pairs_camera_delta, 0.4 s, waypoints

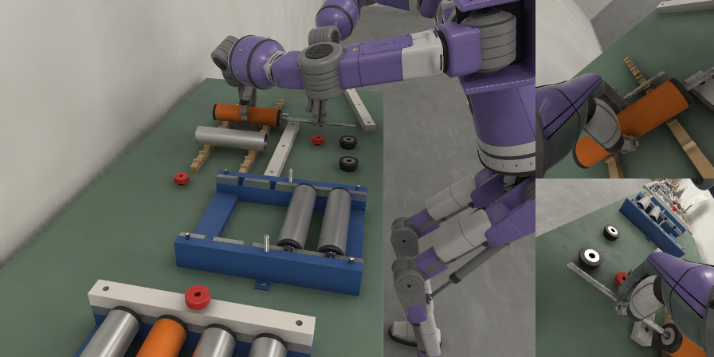R 142 -164 1259, -6 85 52, -16 51 -85, 5, tips 16 38 124, 24 59 125, 6 58 124, -10 43 55. L -59 -189 1297, -1 86 51, -24 50 -83, 42, tips 15 -18 125, 22 -74 125, 3 -74 125, -13 -74 121. Base. Camera 1345, 1 -86 -51

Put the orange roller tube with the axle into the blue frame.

R: position x=-30 y=-3 z=+4 rotation rx=+0.1 ry=-0.1 rz=+0.2 grip=-4 thumb thumb_x=+1 thumb_y=+12 thumb_z=-4 index index_x=-1 index_y=-6 index_z=-2 middle middle_x=+0 middle_y=-7 middle_z=-3 ring ring_x=+0 ring_y=-1 ring_z=+1 | L: position x=+1 y=+0 z=+0 rotation rx=-0.2 ry=+0.0 rz=+0.2 grip=-15 thumb thumb_x=+0 thumb_y=-24 thumb_z=-5 index index_x=-1 index_y=+13 index_z=-3 middle middle_x=+0 middle_y=+7 middle_z=-2 ring ring_x=+0 ring_y=+3 ring_z=-1 | base forward=+0 left=+0 turn_left=+0.0
